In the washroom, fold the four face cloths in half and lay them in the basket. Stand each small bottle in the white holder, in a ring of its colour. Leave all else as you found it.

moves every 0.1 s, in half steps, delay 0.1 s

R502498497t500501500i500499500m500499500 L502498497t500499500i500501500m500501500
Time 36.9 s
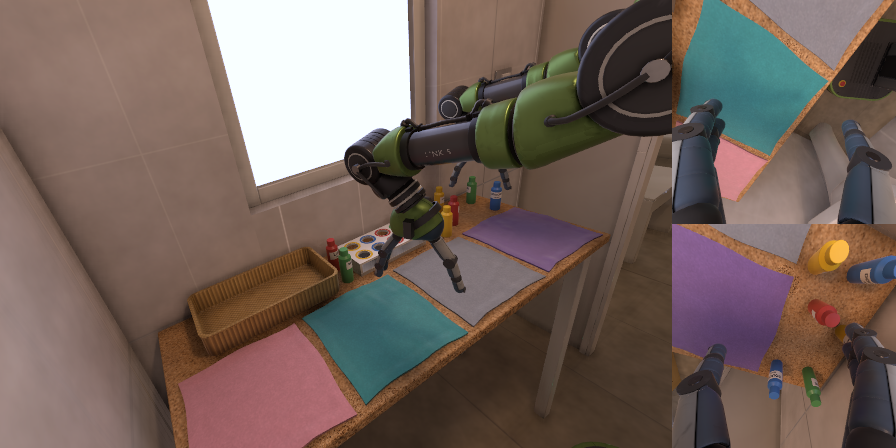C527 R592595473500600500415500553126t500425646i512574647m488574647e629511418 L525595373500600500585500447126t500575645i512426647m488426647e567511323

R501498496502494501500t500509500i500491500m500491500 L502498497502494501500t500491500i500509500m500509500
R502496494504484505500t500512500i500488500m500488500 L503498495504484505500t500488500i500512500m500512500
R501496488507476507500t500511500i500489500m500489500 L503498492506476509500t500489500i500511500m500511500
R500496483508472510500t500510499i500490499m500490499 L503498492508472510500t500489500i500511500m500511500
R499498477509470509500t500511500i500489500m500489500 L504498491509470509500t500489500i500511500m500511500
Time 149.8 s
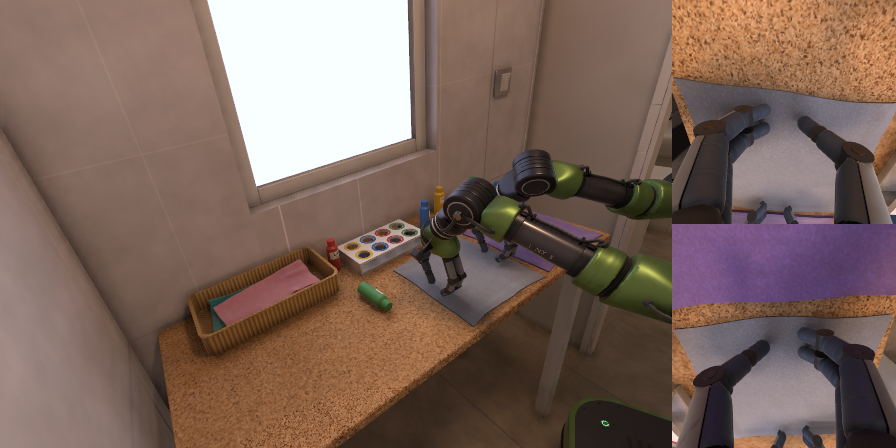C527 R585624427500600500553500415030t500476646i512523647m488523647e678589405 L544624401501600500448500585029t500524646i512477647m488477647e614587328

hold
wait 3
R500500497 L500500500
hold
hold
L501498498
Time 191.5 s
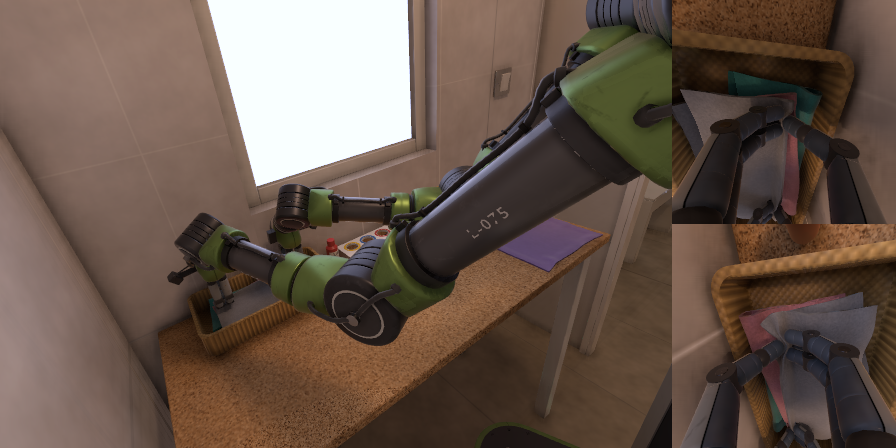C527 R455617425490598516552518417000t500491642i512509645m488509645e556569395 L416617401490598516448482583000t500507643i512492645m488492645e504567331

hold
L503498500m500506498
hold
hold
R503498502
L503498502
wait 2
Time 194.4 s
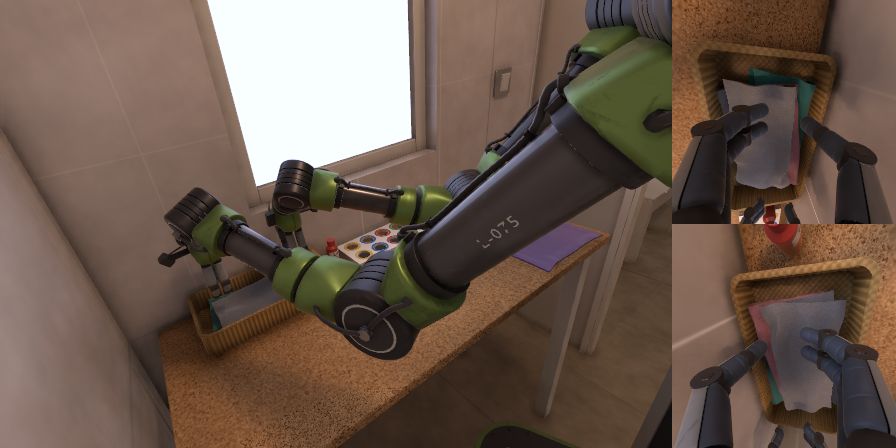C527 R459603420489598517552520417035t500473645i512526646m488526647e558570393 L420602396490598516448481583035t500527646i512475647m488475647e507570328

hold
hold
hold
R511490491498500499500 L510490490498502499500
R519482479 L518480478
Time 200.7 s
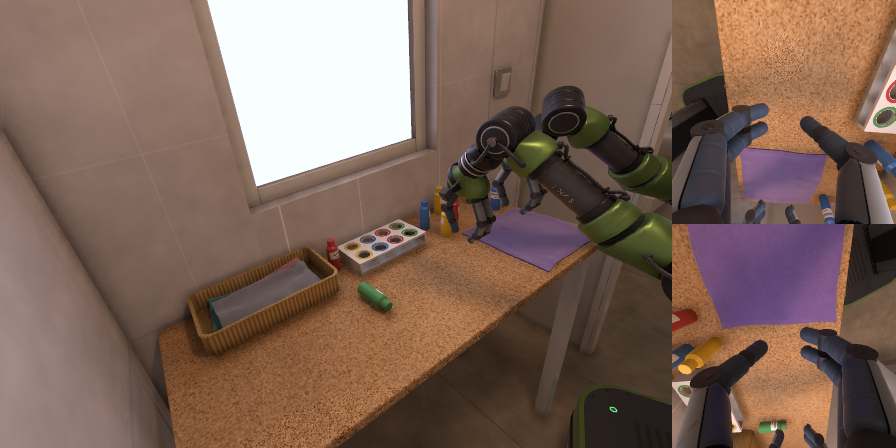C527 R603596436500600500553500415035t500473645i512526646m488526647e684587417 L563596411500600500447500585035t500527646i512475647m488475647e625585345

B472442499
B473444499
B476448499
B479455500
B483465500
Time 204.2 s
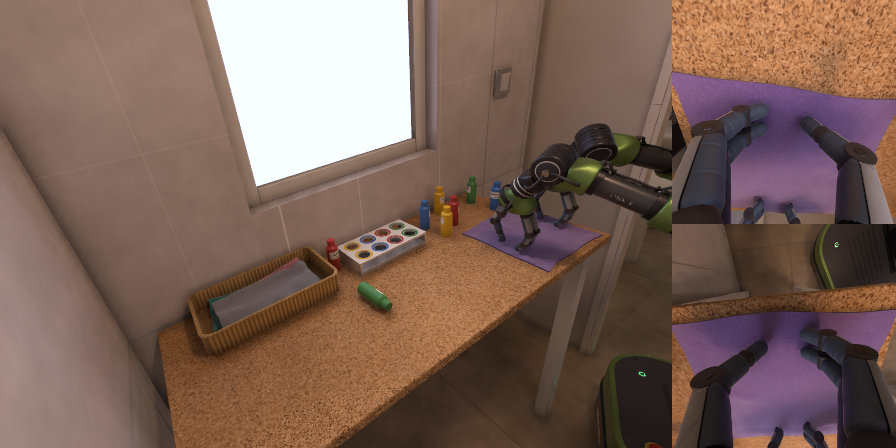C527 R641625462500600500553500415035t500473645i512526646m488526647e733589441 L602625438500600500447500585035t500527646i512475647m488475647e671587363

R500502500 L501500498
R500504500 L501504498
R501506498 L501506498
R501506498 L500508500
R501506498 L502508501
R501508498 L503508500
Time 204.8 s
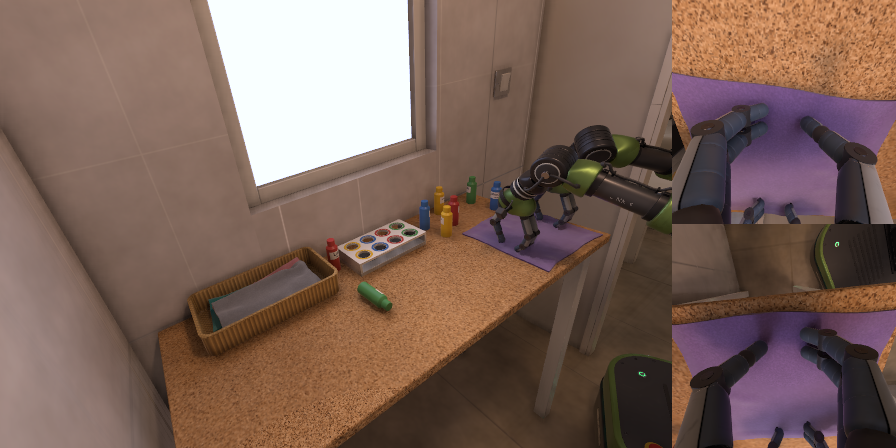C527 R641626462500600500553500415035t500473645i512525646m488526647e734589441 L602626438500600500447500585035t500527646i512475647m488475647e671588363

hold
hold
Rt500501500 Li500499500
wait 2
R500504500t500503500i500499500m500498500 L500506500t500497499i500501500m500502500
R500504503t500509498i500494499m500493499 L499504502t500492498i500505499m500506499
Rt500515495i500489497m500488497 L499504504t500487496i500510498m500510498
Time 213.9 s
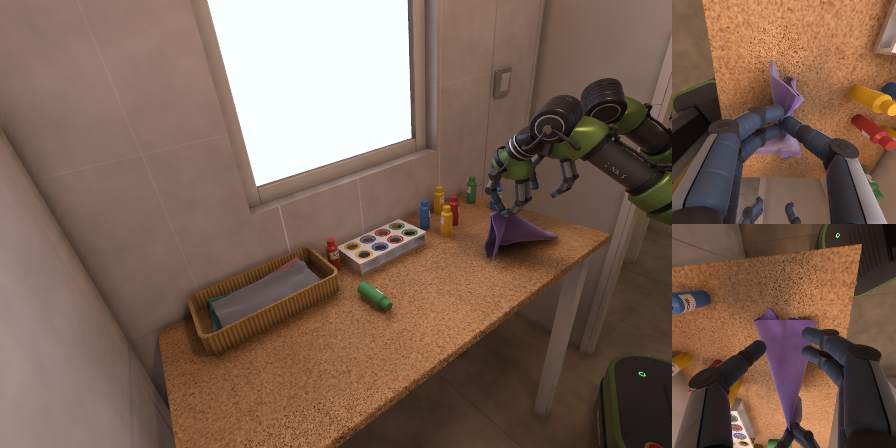C527 R628597453497600505553506416039t500472646i512528646m488527647e715585439 L590597430497600505447495585000t500506642i512491645m488492645e661585367

R479522488 L482520490497500500500
R479524488497500498500 L482520490496500499500
R479524488 L485522490
R480524486496500499500 L485522490497500498500
R482524487 L485522490
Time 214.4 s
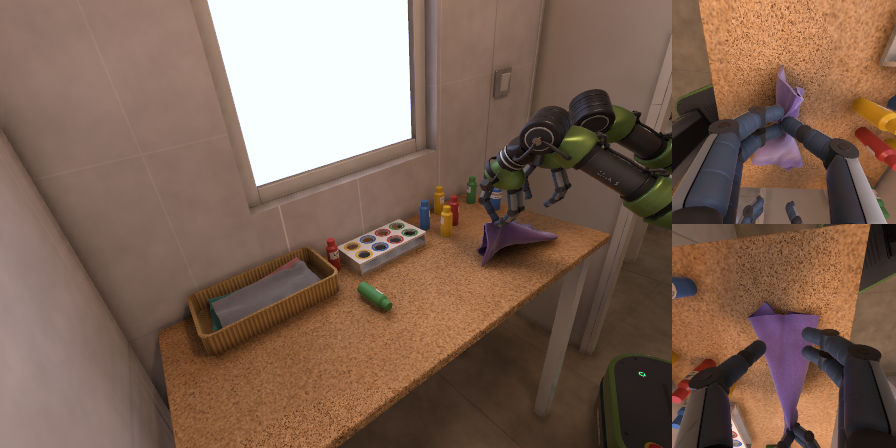C527 R623602451499600503553503415039t500472646i512528646m488527647e712584438 L586602427498600502447497585000t500506642i512491645m488492645e660584366

R484524489 L485522490498500499500i500509496
R485524490498500499500 L487522491
R487522491 L489520492498500499500
R489522492 L490520493
R489520492 L492518494
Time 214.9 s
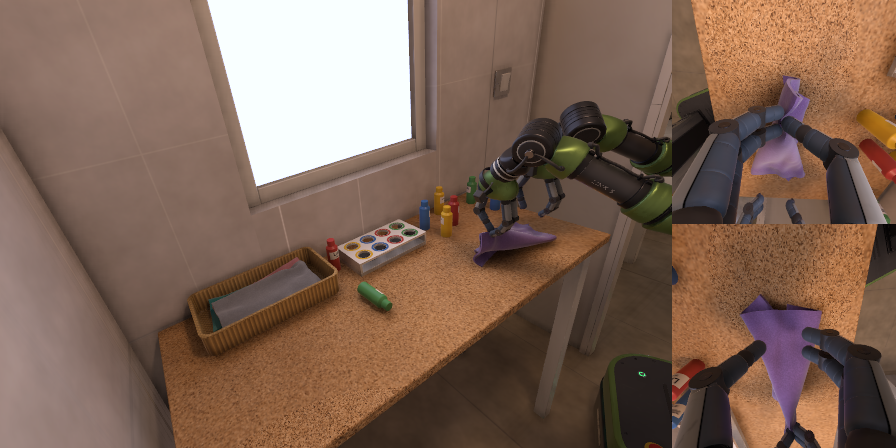C527 R620608448500600501553501415039t500472646i512528646m488527647e710583438 L583607425500600501447499585000t500506642i512491645m488492645e659584366

R490518493497500500500 L493518495497500500500
R493514495 L496514495
hold
R501502498500500500500 L500502497500500500500
hold
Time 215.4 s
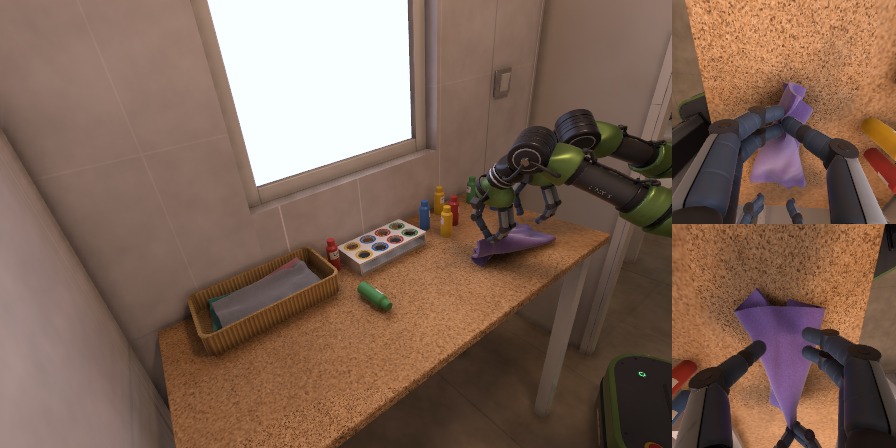C527 R617611447500600500553500415039t500472646i512528646m488527647e709582437 L581610424500600500447500585000t500506642i512491645m488492645e659584365

hold
hold
hold
R503508500t500501500i500499500m500499500
R503520500
R503530500
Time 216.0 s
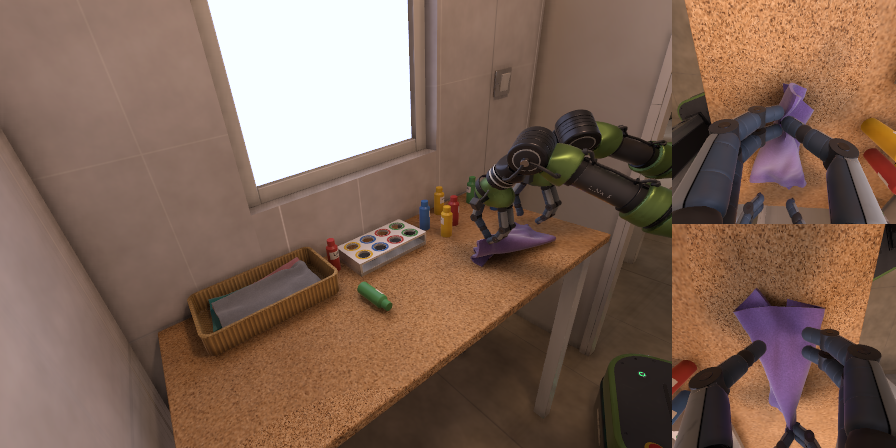C527 R618612447500600500553500415038t500472646i512527646m488527647e709582437 L581611424500600500447500585000t500506642i512491645m488492645e659584365

R501534498
R501536498498500499500
R501536498
R503534500
R503528500
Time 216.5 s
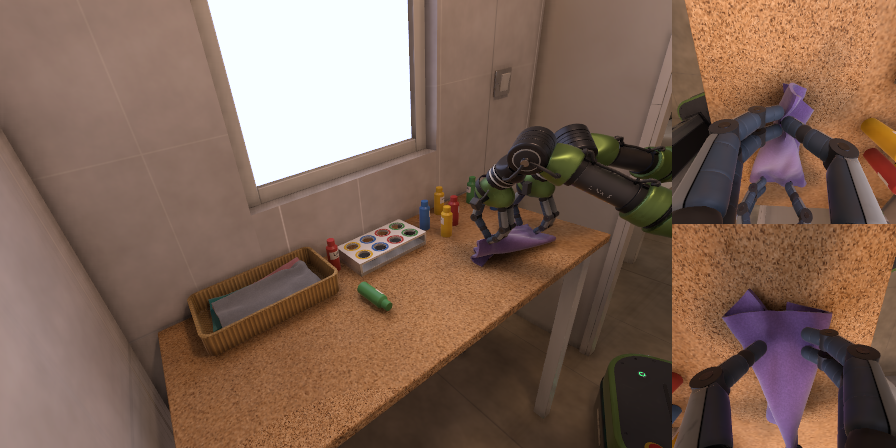C527 R617620447501600499553499415037t500472646i512527646m488526647e710583438 L581610424500600500447500585000t500506642i512491645m488492645e659584365

R503518500
hold
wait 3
R503500500
R503502500
R503504500
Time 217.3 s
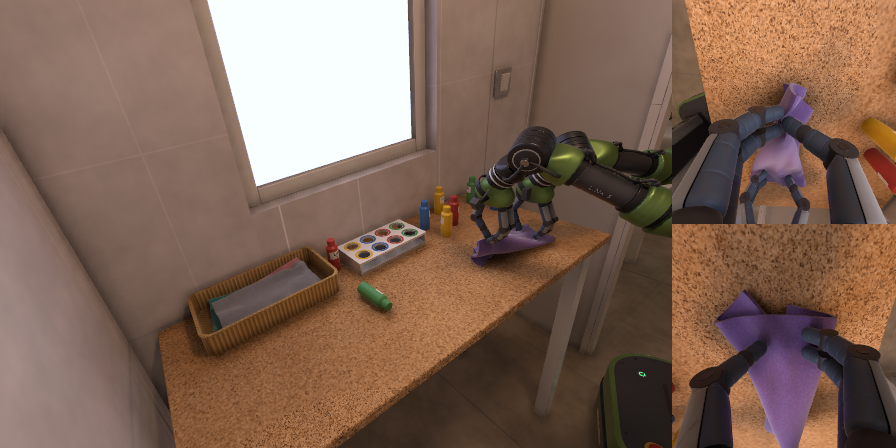C527 R618623447501600499553499415037t500472646i512527646m488526647e711583438 L581611424500600500447500585000t500506642i512491645m488492645e659584365

R501506498
hold
R502504501
R502504501
R502506501
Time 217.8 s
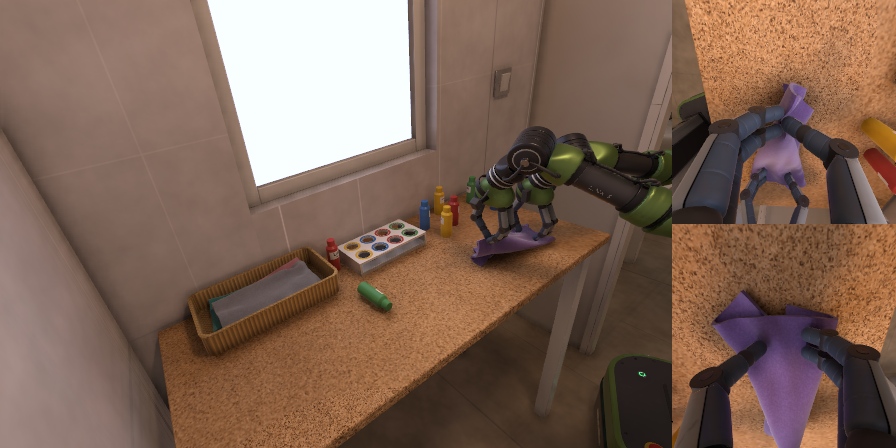C527 R617624446501600499553499415037t500472646i512527646m488526647e711584438 L581611424500600500447500585000t500506642i512491645m488492645e659584365

L502498501
R503500500
R503500500
Rm500501500
hold
Ri500499501
hold
Rt500499500 L503498500
hold
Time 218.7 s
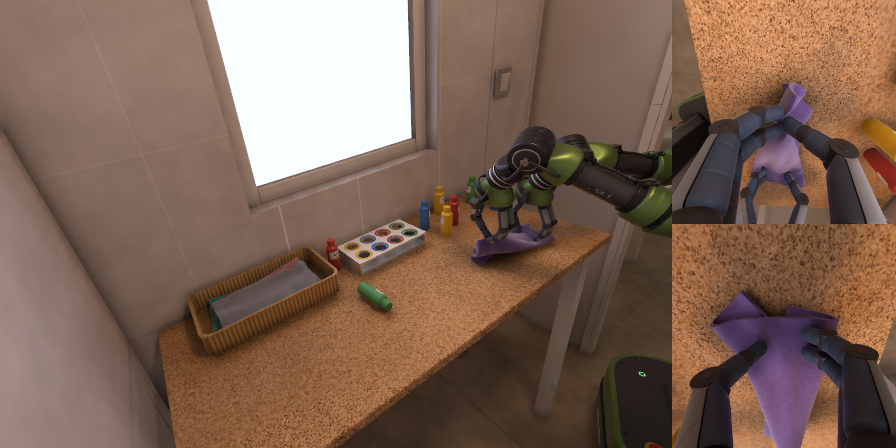C527 R618625446501600499553499415037t500472645i512526647m488526646e712584438 L581610424500600500447500585000t500506642i512491645m488492645e659584365

Rt500501500i500498500
R502502501t500504499i500496499m500497500
Rt500508498i500493498m500494499
Rt500511497i500491497m500492498
R503502500t500508498i500493498
Rt500504500m500496500
Rt500500501i500499501m500499501
R502502501t500498501m500500501
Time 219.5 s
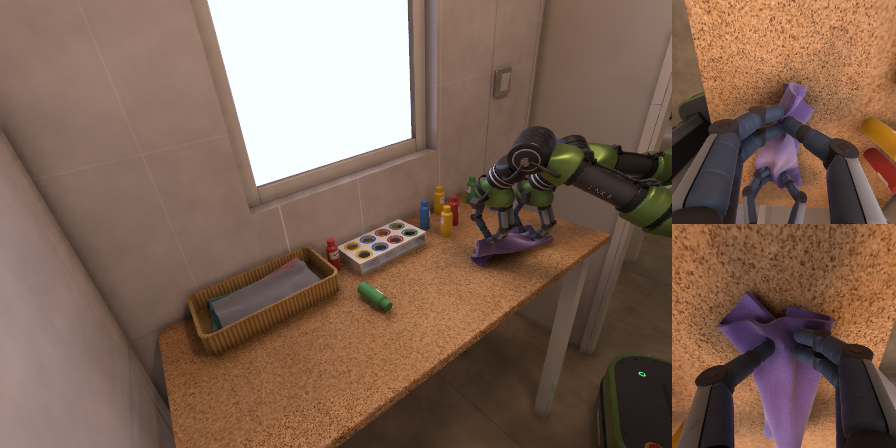C527 R618625446501600499553499415020t500482644i512519645m488520646e712584438 L581610424500600500447500585000t500506642i512491645m488492645e659584365

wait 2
Rt500498501m500501500
Ri500501500
Rt500497502i500501501m500501501
Ri500502501m500501501
Rt500499501i500500501m500499501
Rt500503499i500498500m500498500
Rt500508497i500493498m500494498
Rt500514495i500489497m500489497
Rt500516494i500487496m500487496
Rt500515494i500487496m500487496
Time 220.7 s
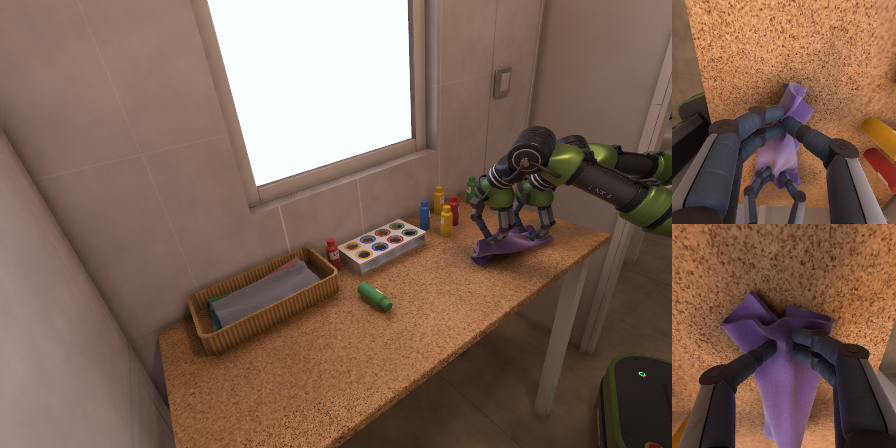C527 R618625446501600499553499415013t500486643i512516645m488516645e712584438 L581610424500600500447500585000t500506642i512491645m488492645e659584365

Rt500511496
R503502500t500508498i500492498m500492498
Rt500505499i500494499m500494499
Rt500503499i500496499m500496499
Rt500501500i500497499m500497499
Rt500500501i500499500m500498500
Rt500501500i500498499
Rt500508497i500493498m500493498
Rt500515493i500487495m500487495
Rt500516492m500486494
Ri500487494
Ri500488495
R503504500
Ri500488495
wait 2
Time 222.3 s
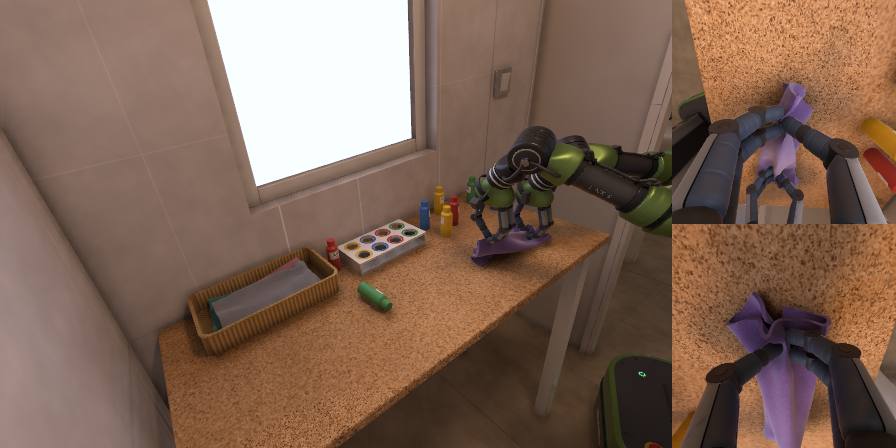C527 R617625446500600499553499415003t500490643i512510645m488512645e712584438 L581610424500600500447500585000t500506642i512491645m488492645e659584365

R503496500
R503494500
R503492500
R503490500
R503488500
R502488501
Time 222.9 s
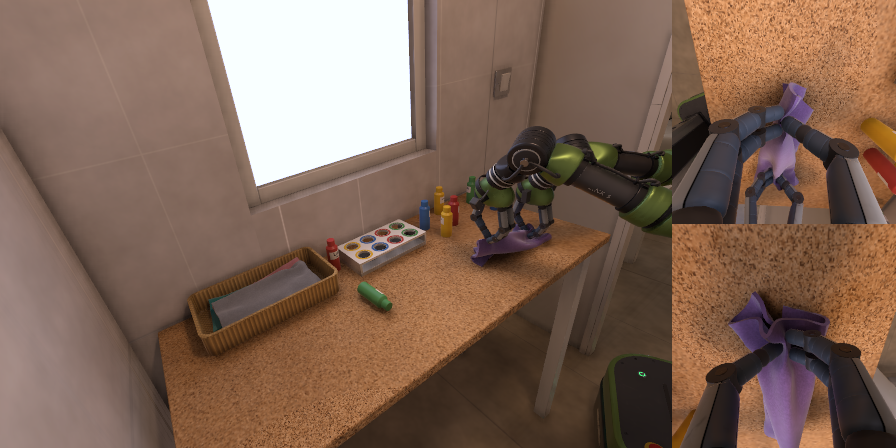C527 R618624446501600499553499415003t500491643i512510645m488512645e712584438 L581610424500600500447500585000t500506642i512491645m488492645e659584365

hold
R502494501
hold
hold
hold
R503492500 L503496500
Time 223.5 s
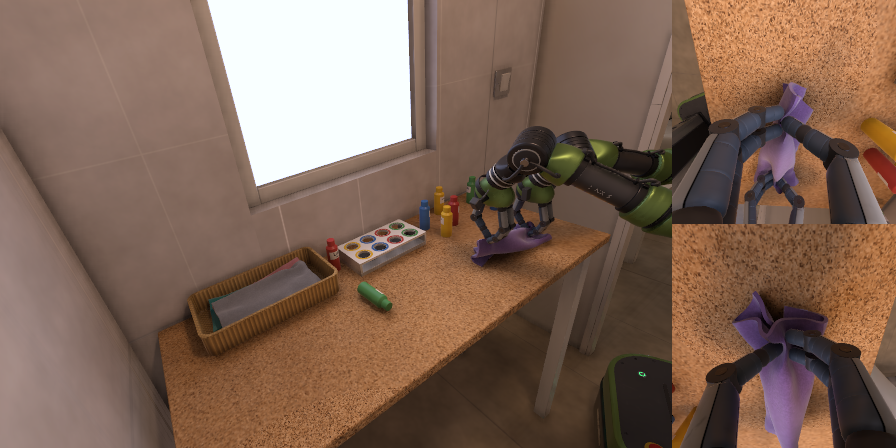C527 R618623447501600499553499415003t500491643i512510645m488512645e711584438 L581610424500600500447500585000t500506642i512491645m488492645e659584365

R503486500 L504494501
R503478500502502501500 L507492500
R504476501 L507490500502500501500
R504474501 L507490500
R506474502502500501500 L507488500
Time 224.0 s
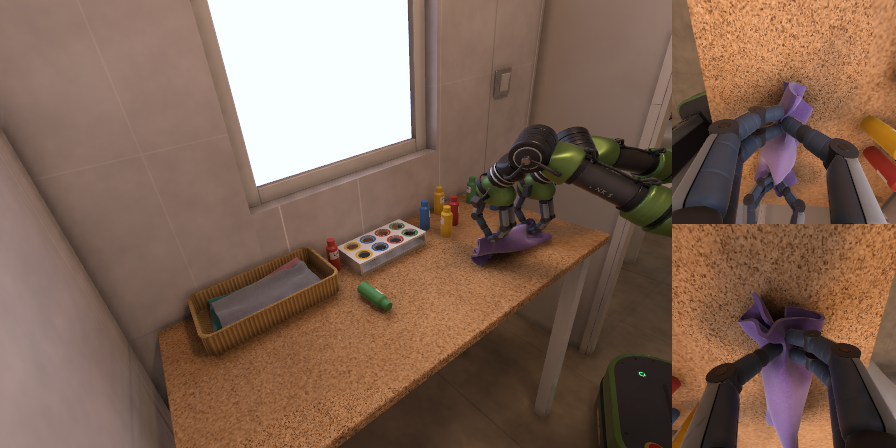C527 R618620447500600500553500415003t500491643i512510645m488512645e711583437 L582609424500600500447500585000t500506642i512491645m488492645e659584365

R507472500 L507488500
R509470501502500501500 L509486501
R509468501502500501500 L509486501502500501500
R509468501 L510484500
R509468501503500502500 L510484500502500501500
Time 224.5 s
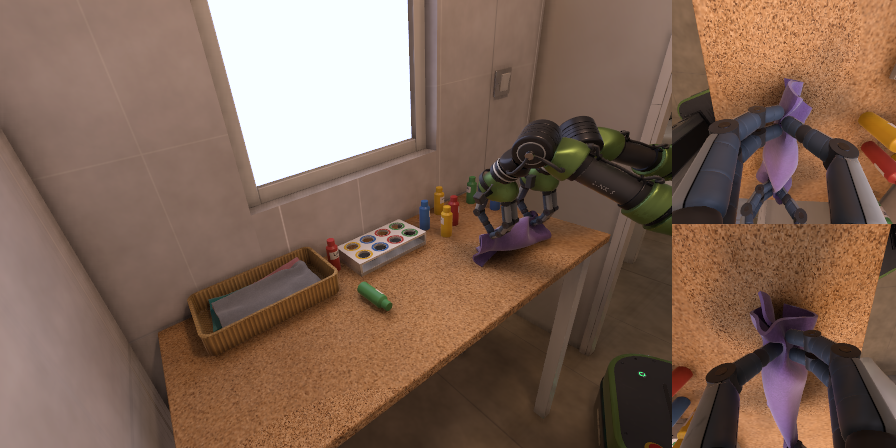C527 R619614447499600501553501415003t500491643i512510645m488511645e711583437 L583607425499600501447499585000t500506642i512491645m488492645e659584365

R509468501 L512482501502500501500
R512466501503500502500 L512482501503500502500
R513466502 L512480501
R515466503503500502500 L512478501503500502500
R515466503 L512476501
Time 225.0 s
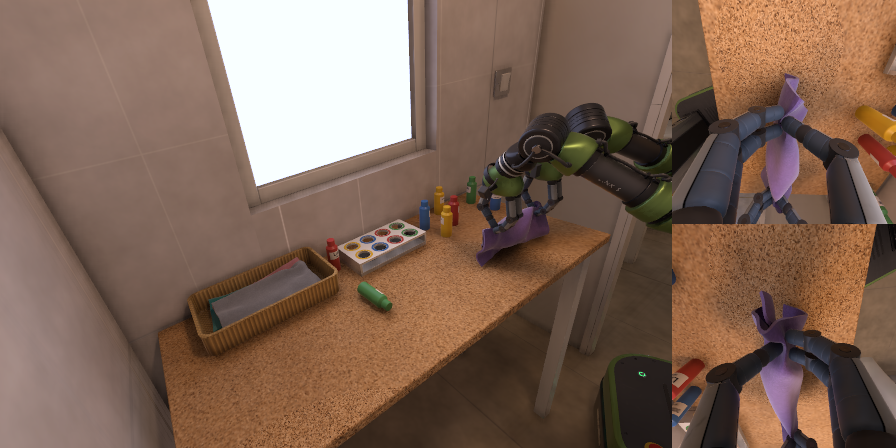C527 R621607447498600503553503415003t500490643i512510645m488511645e711583437 L585604425498600503447497585000t500506642i512491645m488492645e660585365

R516466501503500502500 L512476501503500502500
R516466501 L512474501
R516468501503500500500 L513476499
R514468500504500501500 L514474500502500501500
R514466500 L513474499503500502500
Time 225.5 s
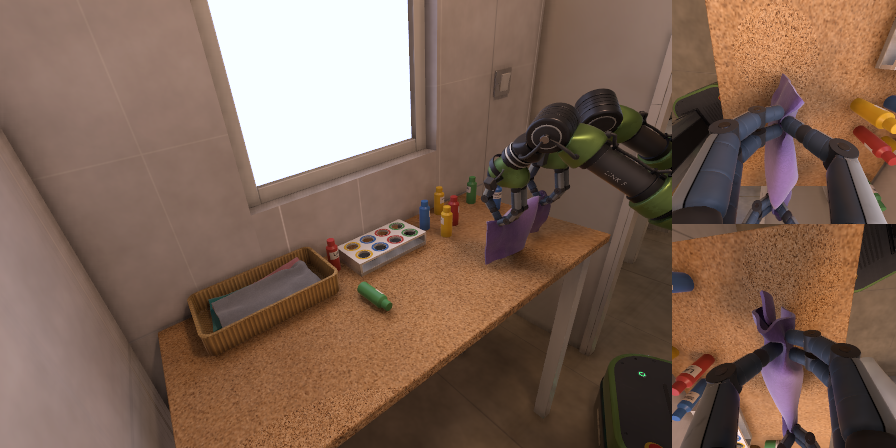C527 R624600448497600505553506415003t500490643i512510645m488511645e712584437 L587599425497600505447494585000t500506642i512491645m488492645e661585365

R514466500503500502500 L513474499505500503500
R514468500503500502500 L513472499
R514470500503500502500 L513472499503500502500
R514470500503500502500 L513472499503500502500
R514470500503500502500 L513472499503500502500
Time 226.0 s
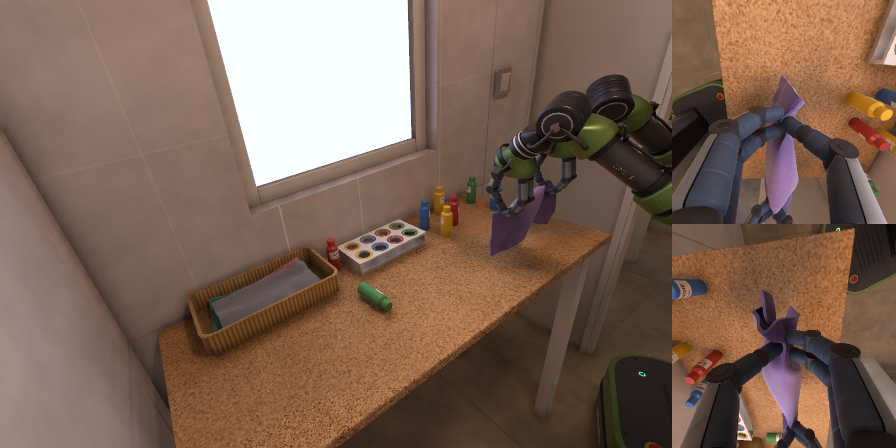C527 R626593448496600507553509415003t500490643i512510645m488511645e712584436 L589593425495600507447491584000t500506642i512491645m488492645e661585365

R513472499505500503500 L513472499504500501500
R513474499 L513472499504500501500
R511474498503500502500 L511474498503500502500
R511476498503500502500 L511476498503500502500
R511478498 L511476498
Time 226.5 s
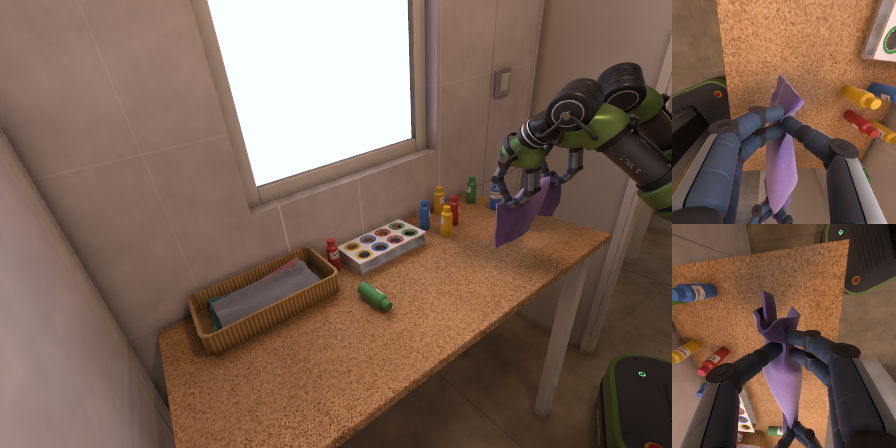C527 R629587448494599510552512416003t500490643i512509645m488511645e712583436 L591587425494599510447488584000t500506642i512491645m488492645e662585365

R511480498 L511480498502500501500
R507486500502500501500 L508484499
R504492501
hold
hold
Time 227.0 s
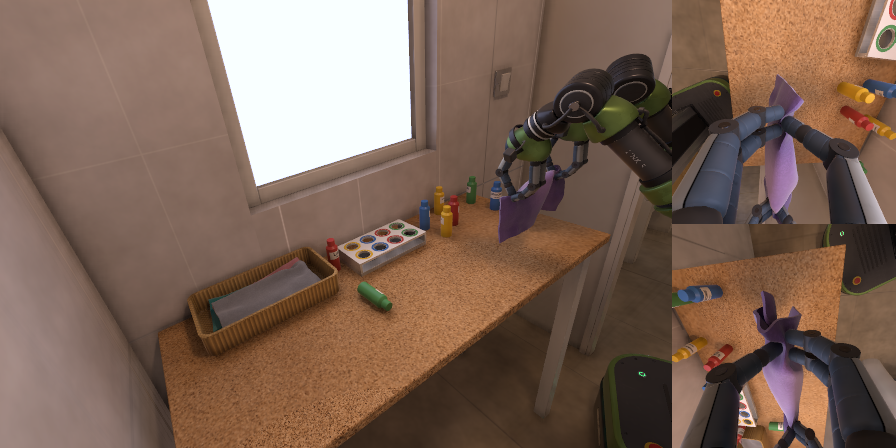C527 R630584448493599511552514416003t500490643i512509644m488511645e711583435 L593584424493599511447487584000t500506642i512491645m488492645e661585365

hold
hold
hold
hold
hold
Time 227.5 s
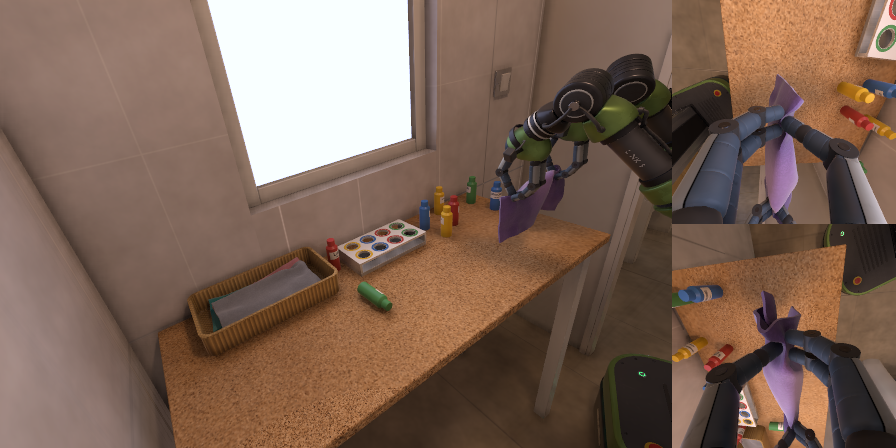C527 R630584448493599512552514416003t500490643i512509644m488511645e711583435 L593584424493599511447487584000t500506642i512491645m488492645e661585365

hold
hold
hold
hold
hold
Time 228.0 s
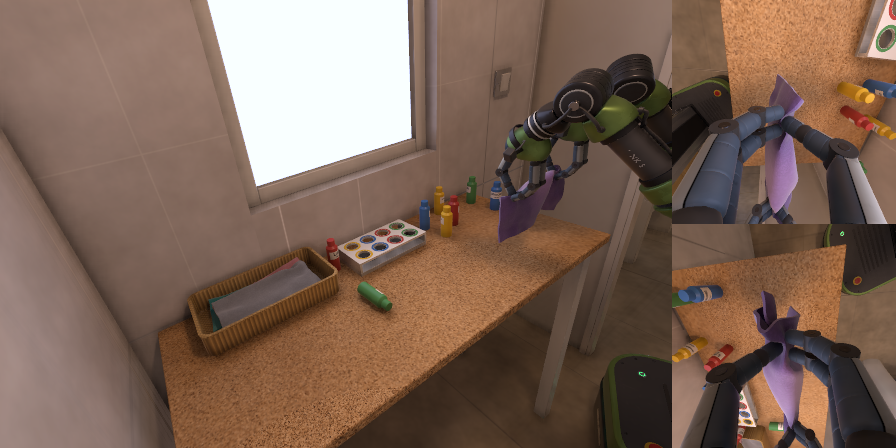C527 R630584448493599512552514416003t500490643i512509644m488511645e711583435 L593584424493599511447487584000t500506642i512491645m488492645e661585365

hold
hold
hold
R501502498497500505500 L500494500498500503500
R497506498493500510500 L497488500497500505500
R494510498490500515500 L494482501494500508500
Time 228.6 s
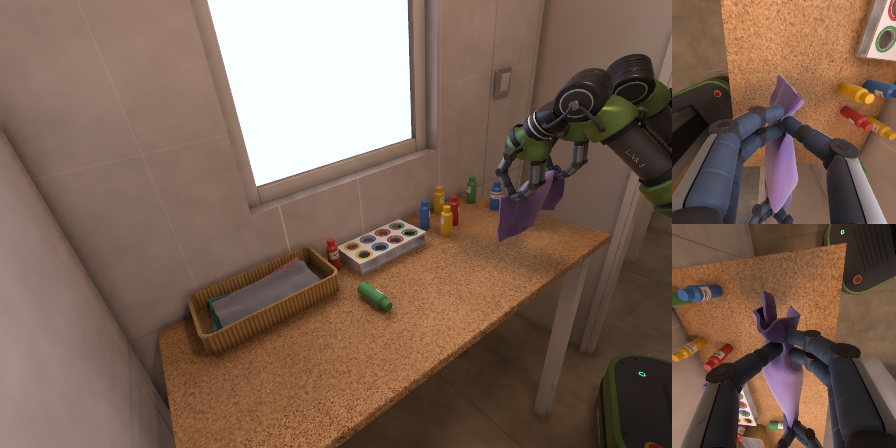C527 R630584448491599511552514416003t500490643i512509644m488511645e711583435 L593583424492599511447487584000t500506642i512491645m488492645e661585365

R492512497487500515500 L493480500494500508500
R492510497486500517500 L494478498491500509500
R491512496485498519500 L494476498491500509500
R489512495485498521500 L494474498490500510500
R486512495485498521500 L491474499490500510500
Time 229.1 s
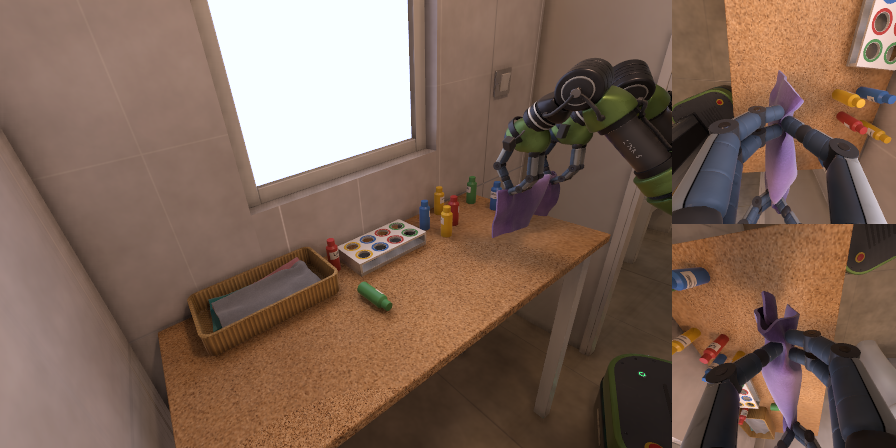C527 R627587447479598501551511415003t500490643i512509644m488511645e716585437 L591579424486599505448488585000t500506642i512491645m488492645e659584367

R484512491484500523500 L491474499490500510500
R481514492482500522500 L491472499490500510500
R480516491481498523500 L491472499488500511500
R478514490481498523500 L492472497488500511500
R476512488481498523500 L492472497488500511500
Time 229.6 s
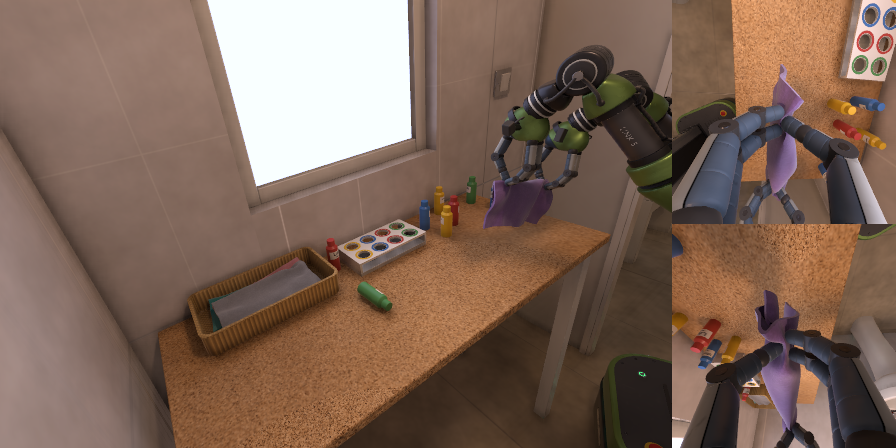C527 R622590445464592488550508414003t500490643i512509644m488511645e723587439 L588573423478598497449491585000t500506642i512491645m488492645e657582371

R475512487481498523500 L491470499489500512500
R473512486480498525500 L491470499489498512500
R471510485482498526500 L491472499489498512500
R470508487482498526500 L491472499489498512500
R469508485483498525500 L492472497488498511500
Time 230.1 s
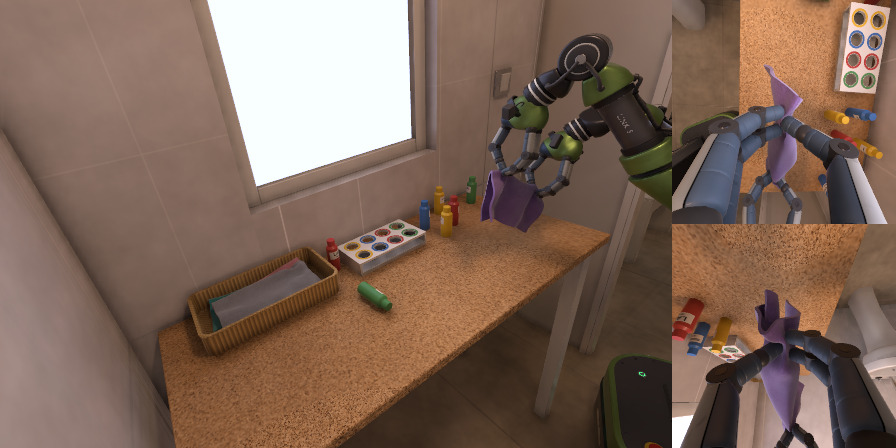C527 R616592442448582475550505414003t500491643i512509644m488511645e729589440 L585567423470595489449494586000t500506642i512491645m488492645e655580375

R468508483481498523500 L492472497488498511500
R467506482481498523500 L492472497489498512500
R468504483483498525500 L491474499490500510500
R468500483484498523500 L491474499490500510500
R468500483485498521500 L492474497490498510500
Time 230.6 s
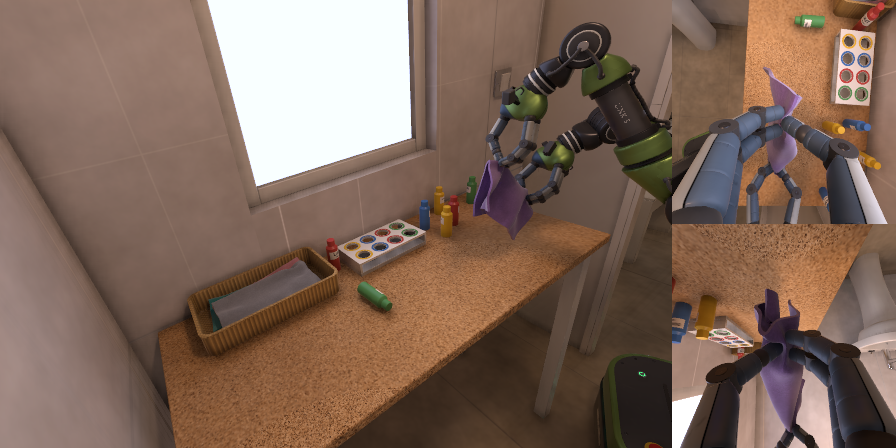C527 R608594438436567464551502414003t500491643i512509644m488511645e732589440 L583562423463591481448497586000t500506642i512491645m488492645e653578379

R468500483485498521500 L492476497490498510500
R468500483486498520500 L494478498491498509500
R471498485487498518500 L494480498491500509500
R473496486489498516500 L494480498493498507500
R478496487490498515500 L495482497493498507500
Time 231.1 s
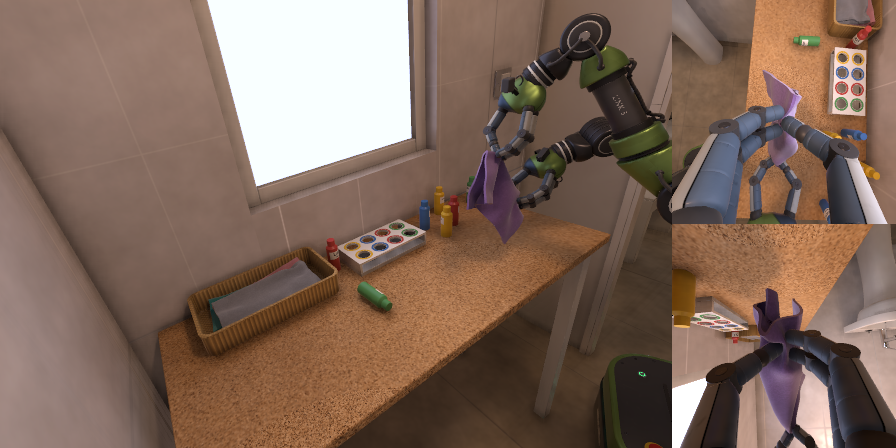C527 R600593434427552456552500415003t500491643i512509644m488511645e732589440 L581556422457586474448499585000t500506642i512491645m488492645e652576383

R485498490492498511500
L501494498498500503500
hold
hold
hold
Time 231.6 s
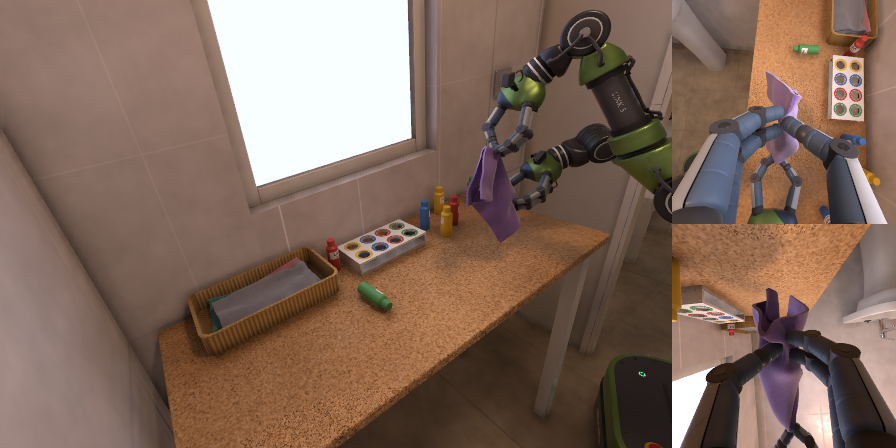C527 R598593433425547453553500415003t500491643i512509644m488511645e732589441 L580555422455585472447500585000t500506642i512491645m488492645e652575384

hold
hold
hold
hold
hold
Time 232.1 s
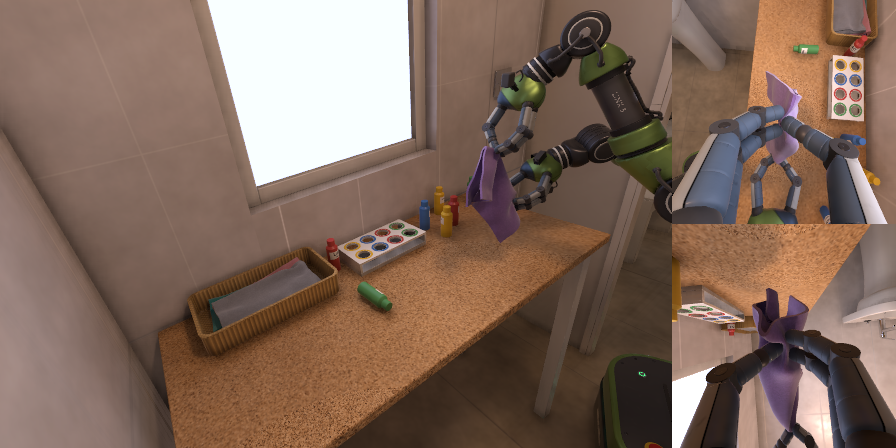C527 R598593433425547453553500415003t500491643i512509644m488511645e732589441 L580555422455585472447500585000t500506642i512491645m488492645e652575384

hold
hold
hold
hold
Rt500515493
Rt500510495i500493497m500492496
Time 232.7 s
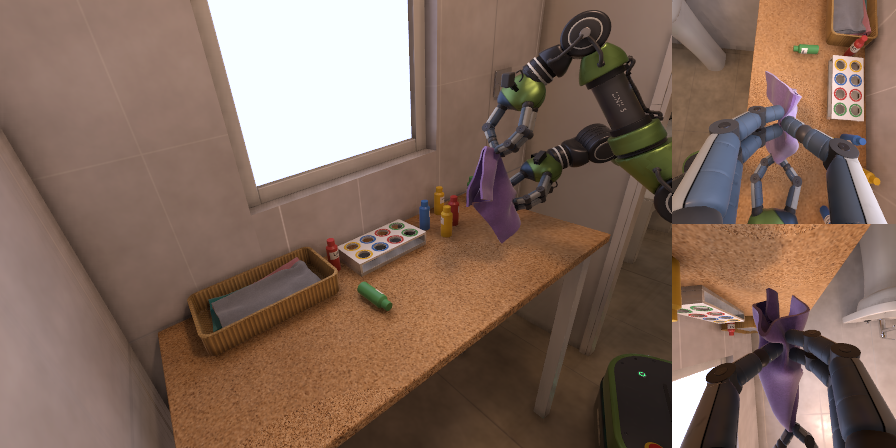C527 R598593433425547453553500415003t500491643i512509644m488511645e732589441 L580555422455585472447500585000t500506642i512491645m488492645e652575384

Rt500498500i500503500m500501499
Rt500489502i500510502m500508501
Rt500488503i500511502m500509501
Rt500488503i500510502m500509502
Rt500495501i500504501m500504501
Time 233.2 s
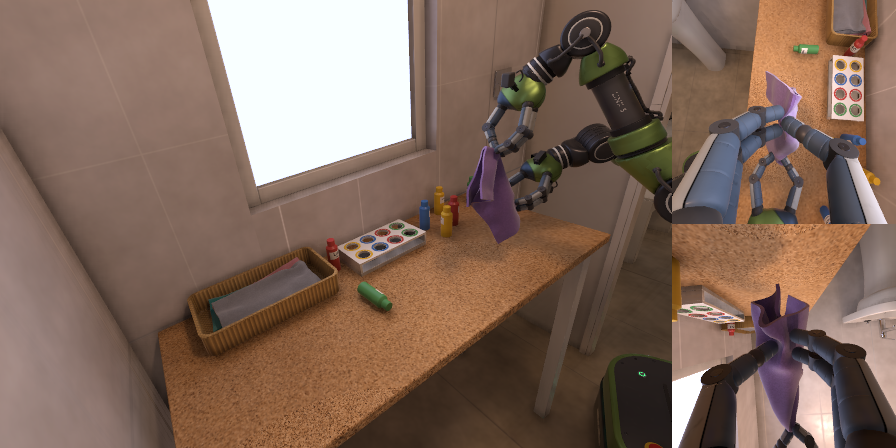C527 R598593433425547453553500415017t500483644i512517646m488517646e732589441 L580555422455585472447500585000t500506642i512491645m488492645e652575384

Rt500499500
Rt500497500i500503500m500503500
Rt500493500i500507500m500507500
hold
hold
